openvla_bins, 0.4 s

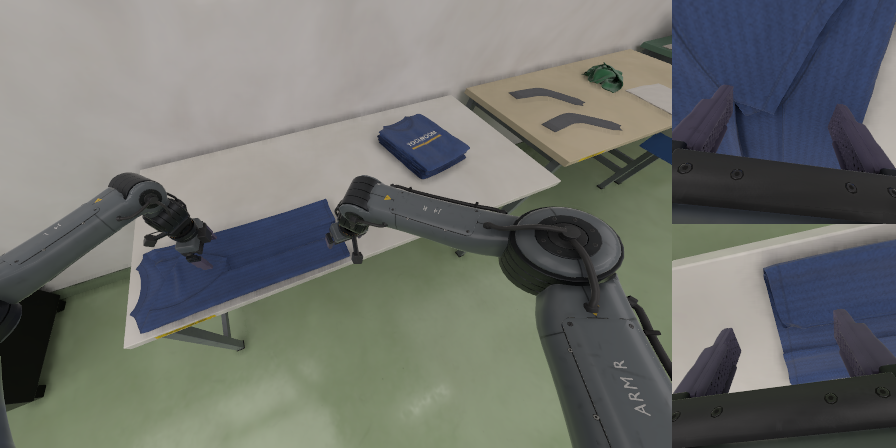R 26 46 714, -9 32 94, -93 31 -20, 90. L -406 87 715, 1 52 85, -16 -84 51, 93. Base. Head 6 57. Camera 1517, 0 -54 -84

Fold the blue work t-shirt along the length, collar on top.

127 130 130 128 128 128 226 156 114 138 137 114 94 235 128 128 128 128 128
